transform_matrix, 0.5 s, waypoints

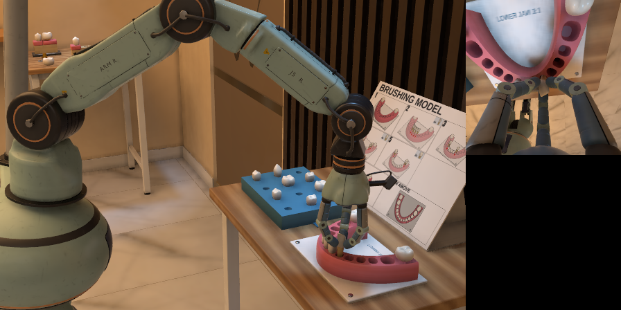R 478 -334 82, -3 1 -100, -63 -77 1, 12, tips 0 -14 147, 12 6 147, -12 7 147. Base. Camera -80 -1207 658, 33 87 -36, 93 -36 -2
matrix: 0.773 -0.633 -0.031 0.478 -0.633 -0.774 0.008 -0.334 -0.029 0.013 -0.999 0.082; gripper: 0.012; thumb: 0.000 -0.014 0.147; index: 0.012 0.006 0.147; middle: -0.012 0.007 0.147
base: 0.000 0.000 0.000

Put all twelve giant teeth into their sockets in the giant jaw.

matrix: 0.774 -0.633 -0.029 0.478 -0.633 -0.774 0.008 -0.334 -0.028 0.013 -1.000 0.069; gripper: 0.000; thumb: 0.000 -0.007 0.143; index: 0.004 0.001 0.142; middle: -0.001 0.001 0.141
